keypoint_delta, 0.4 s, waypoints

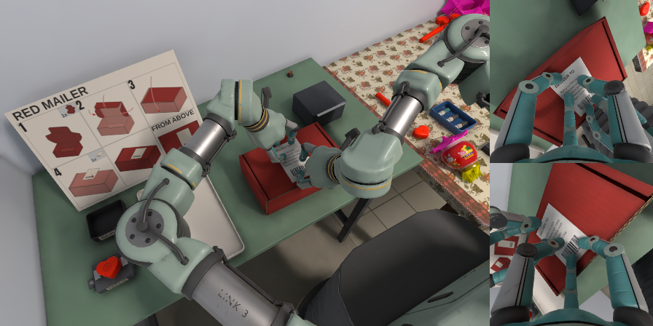R 107 605 379, -26 79 55, 34 61 -72, 25, tips 0 -21 147, 18 10 146, -18 10 146. L 54 595 441, 42 89 19, 83 -46 30, 32, tips 0 19 147, 21 -13 149, -21 -17 149. Base. Camera 707, -6 83 55, 100 8 0

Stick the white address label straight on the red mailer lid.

R499501499500497504503502497t500501500i500500500m500501500 L424497445496505491510497496t500500500i496503498m504507498 B500500500
